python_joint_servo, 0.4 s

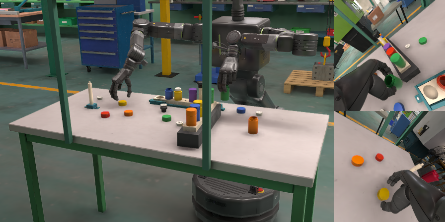R joints 110 63 -117 103 56 -57 72, 551 -365 46, 0 0 -100, 95 -31 0, 55, tips 15 12 124, 24 82 125, 6 82 126, -10 40 66, -22 39 60. L joints 104 43 -91 134 60 -96 100, 416 132 129, 0 0 -100, -98 -19 0, 32, tips 15 -23 124, 23 -70 125, 6 -70 125, -10 -42 56, -22 -41 51. Torso joints 221. Base. Camera 1934 921 632, -76 -56 -34, -58 81 -3
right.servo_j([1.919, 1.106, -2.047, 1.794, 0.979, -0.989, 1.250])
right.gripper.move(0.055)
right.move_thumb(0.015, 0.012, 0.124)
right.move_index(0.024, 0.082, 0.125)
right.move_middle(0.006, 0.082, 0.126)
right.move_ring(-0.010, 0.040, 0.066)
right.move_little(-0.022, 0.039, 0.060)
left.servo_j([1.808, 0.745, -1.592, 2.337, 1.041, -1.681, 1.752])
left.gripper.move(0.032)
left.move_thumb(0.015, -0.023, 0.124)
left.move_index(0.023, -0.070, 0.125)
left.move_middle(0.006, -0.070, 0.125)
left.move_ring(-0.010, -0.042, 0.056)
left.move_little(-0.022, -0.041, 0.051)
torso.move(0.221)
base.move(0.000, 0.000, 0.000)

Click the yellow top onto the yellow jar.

right.servo_j([1.920, 1.107, -2.047, 1.796, 0.978, -0.990, 1.251])
right.move_thumb(0.015, 0.011, 0.124)
right.move_middle(0.006, 0.081, 0.126)
right.move_little(-0.021, 0.039, 0.060)
left.servo_j([1.820, 0.459, -1.686, 2.340, 1.051, -1.759, 2.054])
left.gripper.move(0.017)
left.move_thumb(0.017, -0.041, 0.119)
left.move_index(0.023, -0.062, 0.123)
left.move_middle(0.005, -0.060, 0.122)
